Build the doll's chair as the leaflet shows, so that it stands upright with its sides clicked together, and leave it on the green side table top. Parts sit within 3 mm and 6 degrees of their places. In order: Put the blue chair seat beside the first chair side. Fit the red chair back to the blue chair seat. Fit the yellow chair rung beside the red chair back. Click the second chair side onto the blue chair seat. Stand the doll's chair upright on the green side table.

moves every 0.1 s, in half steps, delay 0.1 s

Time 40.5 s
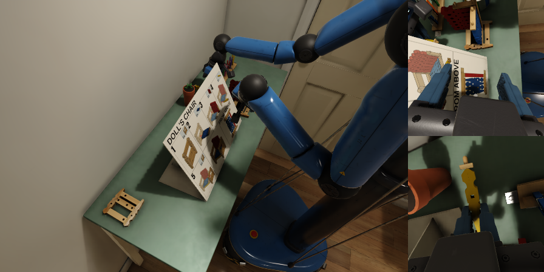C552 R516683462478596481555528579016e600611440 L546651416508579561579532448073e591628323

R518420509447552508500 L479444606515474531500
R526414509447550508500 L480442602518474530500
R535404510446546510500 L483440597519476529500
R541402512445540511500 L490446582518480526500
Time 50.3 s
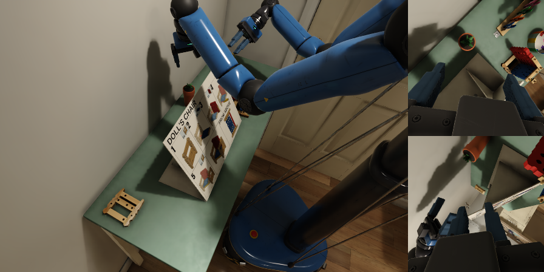C552 R538635473437552442571569484029e625621446 L495631438510595531597483520094e542609371

L433534412495492494500
L437534409494492495500
L441534407494492495500
L445534405494492495500
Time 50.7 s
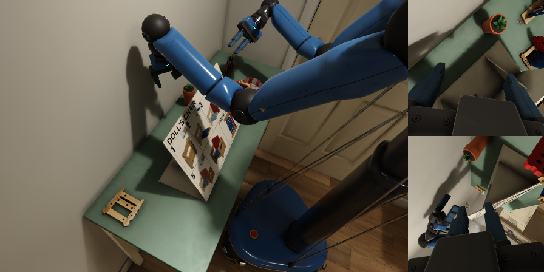C552 R538635473437552442571569484029e625621446 L480639418514595528594479526094e536609362

L449534403495490496500
L452536400495488496500
L454538400494486495500
L457538399492486497500
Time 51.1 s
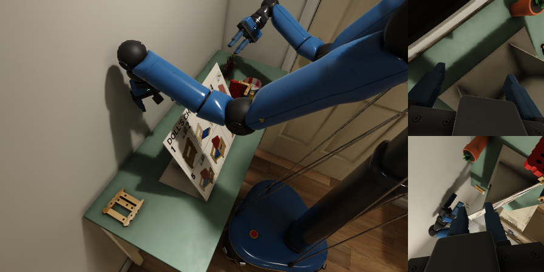C552 R538635473437552442571569484029e625621446 L468647397515595526591476534094e531609353

L462542400491484498500
L464544400490480497500
L467546399490476497500
L470550399488472499500
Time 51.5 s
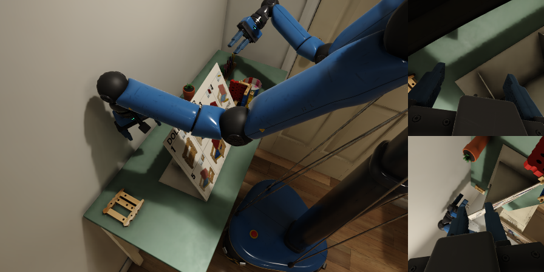C552 R538635473437552442571569484029e625621446 L459657374515596522585476547094e528609344

L473554398487470501500
L476556401486470502500
L479558400485468504500
L481560401484466505500
